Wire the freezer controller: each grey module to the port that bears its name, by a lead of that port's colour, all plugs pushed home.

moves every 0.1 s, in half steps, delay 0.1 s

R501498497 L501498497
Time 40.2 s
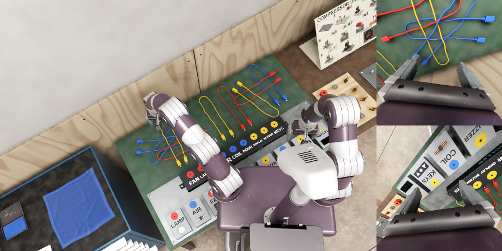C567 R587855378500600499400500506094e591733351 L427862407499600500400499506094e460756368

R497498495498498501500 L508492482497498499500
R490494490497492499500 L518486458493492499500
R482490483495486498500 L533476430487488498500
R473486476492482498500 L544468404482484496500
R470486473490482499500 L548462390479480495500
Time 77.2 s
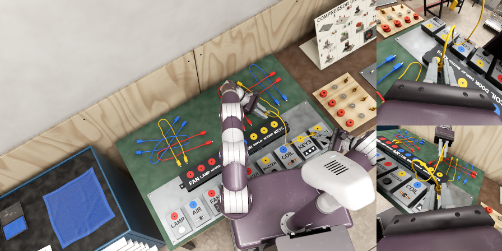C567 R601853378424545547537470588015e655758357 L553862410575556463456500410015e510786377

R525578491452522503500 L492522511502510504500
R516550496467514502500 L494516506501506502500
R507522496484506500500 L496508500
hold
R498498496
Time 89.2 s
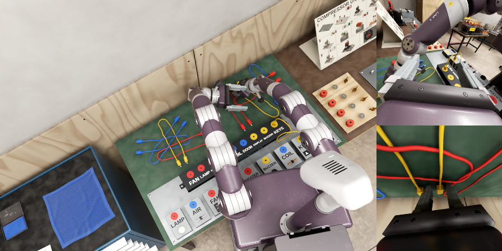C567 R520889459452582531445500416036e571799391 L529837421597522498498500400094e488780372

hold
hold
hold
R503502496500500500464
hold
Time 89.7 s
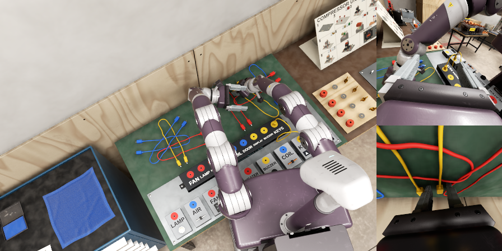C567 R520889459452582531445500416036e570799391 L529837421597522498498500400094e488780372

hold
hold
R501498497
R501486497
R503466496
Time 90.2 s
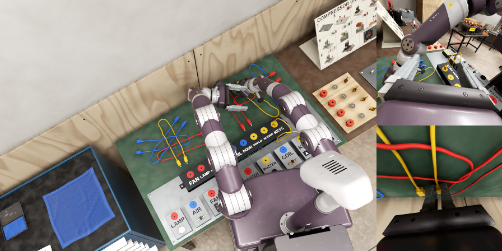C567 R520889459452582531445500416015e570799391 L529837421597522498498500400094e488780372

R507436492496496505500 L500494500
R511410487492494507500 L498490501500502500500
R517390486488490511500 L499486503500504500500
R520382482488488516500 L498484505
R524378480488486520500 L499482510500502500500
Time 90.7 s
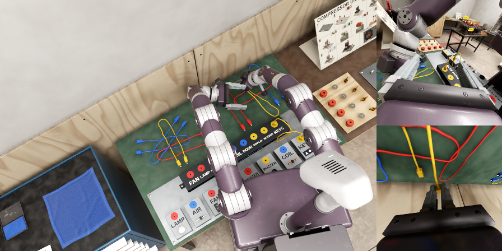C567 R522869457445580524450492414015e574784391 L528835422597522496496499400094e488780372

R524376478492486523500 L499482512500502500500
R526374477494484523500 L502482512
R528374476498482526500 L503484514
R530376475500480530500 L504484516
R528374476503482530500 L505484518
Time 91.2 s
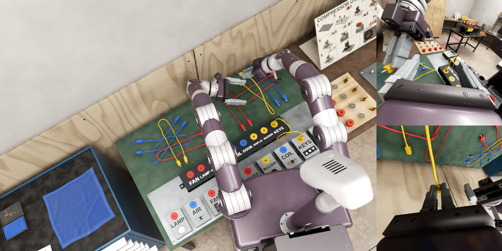C567 R529834452425566512467478408015e587761386 L528831427597522495495499400094e488781373

R529374478505484531500 L503484519500498500500
R530374475508484532500 L502484517
R531372474511484533500 L502484517
R532372476511486533500 L504484516502498499500
R533374477513488532500 L502484517502496499500
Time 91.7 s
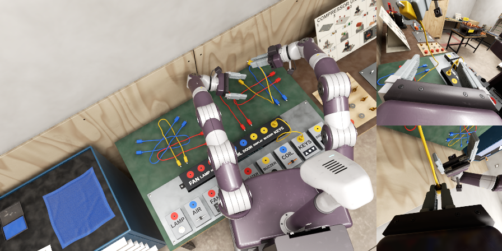C567 R537801446409542505485479403015e597749380 L529827432597522496496499400094e489783375

R533374477515488533500 L501486518
R534372475518488533500 L500486516501496502500
R536374474519490535500 L500484516503496501500
R536374474519492535500 L499484514502496499500
R536380474520494532500 L499486514
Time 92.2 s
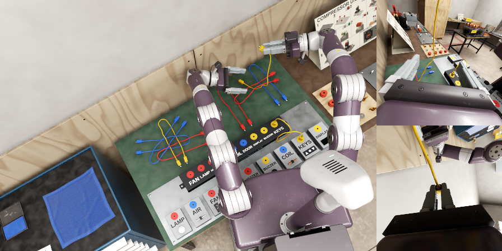C567 R545772441401516502496490401015e602742375 L529824437597522499499500400094e489784376

R528408480516496525500 L499490510
R520436487511496517500 L498494505
R509446491 L500496500501498497500
R502446495502500504500
R500448496
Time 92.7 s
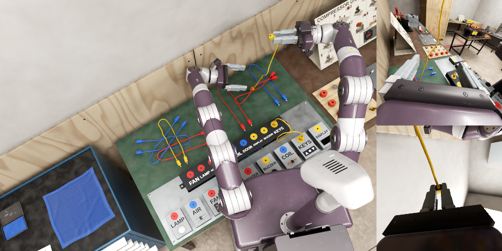C567 R551752438400501500500500400015e606738371 L528822439598521500500500400094e489787376

R500452496
R501456497
R501458497
R501460497
R500460496
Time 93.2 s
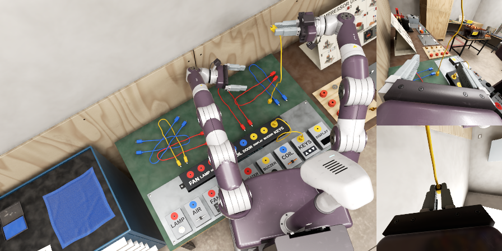C567 R551741438400500500500500400015e606737369 L528822439598521500500501400094e489786376

R500464496
R500472496
R500482496
hold
hold
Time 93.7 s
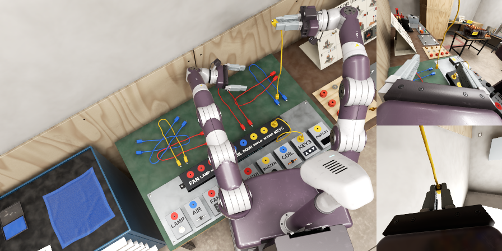C567 R551734438400500500500500400015e606736369 L528822439598521500500501400094e489786376

hold
hold
hold
R499500498 L498498496
hold
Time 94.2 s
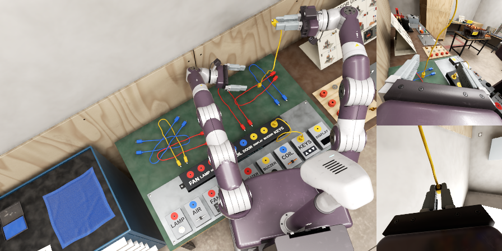C567 R551734438400500500500500400015e606736369 L528822439598521500500501400094e489786376

hold
hold
R500498496
hold
hold
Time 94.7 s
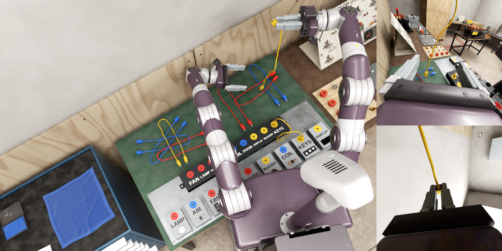C567 R550734438400500500500500400015e605736369 L528822439598521500500501400094e489787376

hold
hold
hold
hold
hold
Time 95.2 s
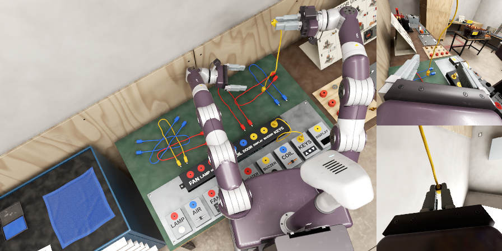C567 R550734438400500500500500400015e605736369 L528822439598521500500501400094e489787376

hold
hold
hold
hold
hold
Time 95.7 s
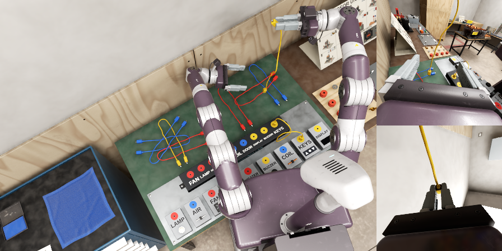C567 R550734438400500500500500400015e605736369 L528822439598521500500501400094e489787376

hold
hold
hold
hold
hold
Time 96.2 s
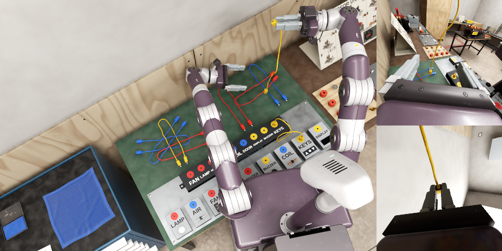C567 R550734438400500500500500400015e605736369 L528822439598521500500501400094e489787376

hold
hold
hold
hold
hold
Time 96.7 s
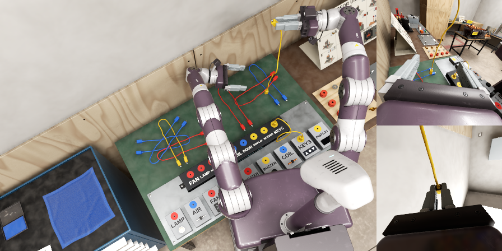C567 R550734438400500500500500400015e605736369 L528822439598521500500501400094e489787376

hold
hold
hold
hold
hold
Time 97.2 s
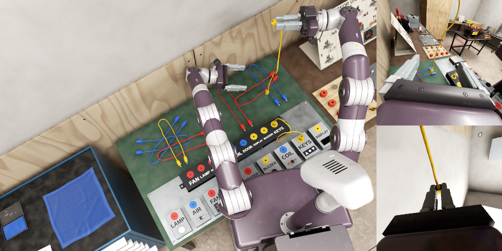C567 R550734438400500500500500400015e605736369 L528822439598521500500501400094e489787376

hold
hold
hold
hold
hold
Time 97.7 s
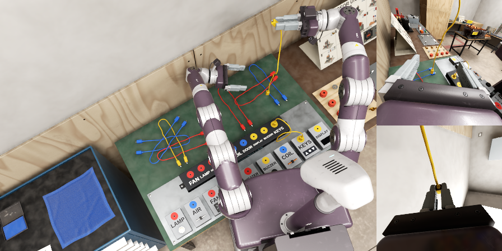C567 R550734438400500500500500400015e605736369 L528822439598521500500501400094e489787376

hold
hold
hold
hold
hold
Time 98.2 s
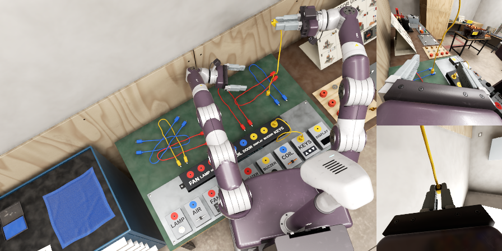C567 R550734438400500500500500400015e605736369 L528822439598521500500501400094e489787376

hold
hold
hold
L512514498499500503500
L525534500
L538556502500500504500
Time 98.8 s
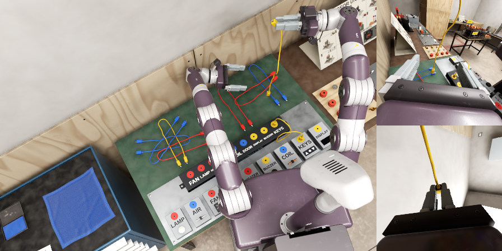C567 R550734438400500500500500400015e605736369 L529823439598522500500500400094e489787376

L548570504501500506500
L552580504501500506500
L555580505500500504500
L558574503500498504500
L564566502500498504500
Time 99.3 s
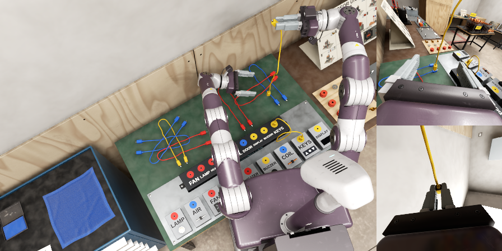C567 R550734438400500500500500400015e605736369 L541842441597526500499500400094e496799379

L572552500
L576540498501500502460
L560526497500500500460
L539516497500498500469
L517506498
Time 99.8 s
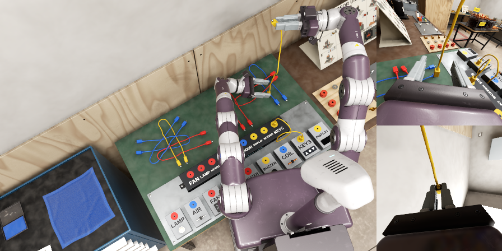C567 R551734438400500500500500400015e605736369 L559855441596528499499500400054e506810379

hold
hold
hold
hold
L498516496501500522490
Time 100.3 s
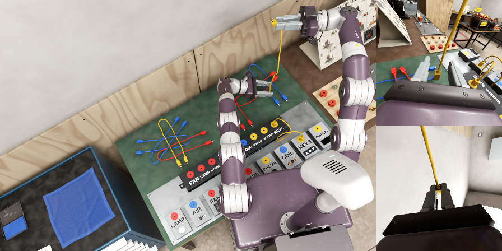C567 R550734438400500500500500400015e605736369 L561856442596528500500500400046e507811379

L495532496500500543500
L494534497500500550500
L494530497500500543500
L495516496501500527500
L496504497
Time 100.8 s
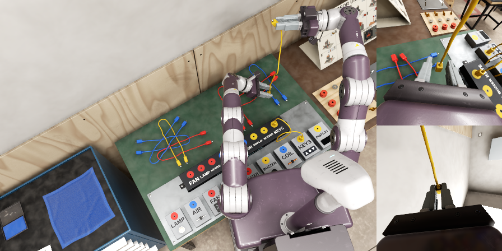C567 R551734438400500500500500400015e605736369 L561864442582557500500501400036e511800380

hold
L498498496
hold
hold
L503504494500500513500
